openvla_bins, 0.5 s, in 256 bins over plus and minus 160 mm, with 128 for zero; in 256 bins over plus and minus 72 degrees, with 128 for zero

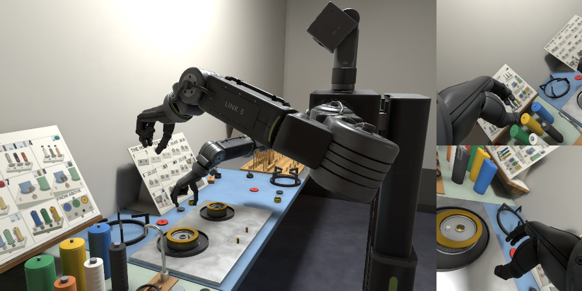R -115 204 1159, -1 98 19, -99 2 -15, 49, tips 13 8 105, 20 69 105, 5 70 105, -9 34 56, -18 32 50. L -145 0 733, -28 87 40, 76 46 -46, 22, tips 13 -22 104, 20 -56 105, 5 -56 105, -8 -34 55, -18 -33 50. Base. Camera 555, 0 -98 -21

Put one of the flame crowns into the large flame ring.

128 108 223 129 110 125 139 128 128 128 128 128 128 128 128 128 128 129 128 128 128 128 128 128 128 128 128 128 68 128 128 128 128 128 128 128 128 128 128 128 128 128 128 128 128 128 128
